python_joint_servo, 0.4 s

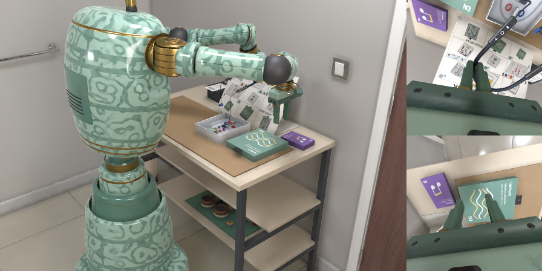R joints 96 56 -101 97 113 -91 -25, 509 -322 151, 0 -1 -100, -100 -6 0, 43. L joints 85 -16 -70 60 83 -118 117, 564 -129 242, 38 2 -93, -16 99 -5, 7. Torso joints 274. Base. Camera -641 -1323 844, 55 70 -45, 79 -62 -1
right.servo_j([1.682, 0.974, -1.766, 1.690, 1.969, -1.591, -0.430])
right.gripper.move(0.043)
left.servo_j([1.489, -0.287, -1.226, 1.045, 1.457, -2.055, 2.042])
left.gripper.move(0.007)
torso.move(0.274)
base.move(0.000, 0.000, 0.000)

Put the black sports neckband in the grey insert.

left.servo_j([1.469, -0.287, -1.239, 1.031, 1.423, -2.017, 2.018])
left.gripper.move(0.005)
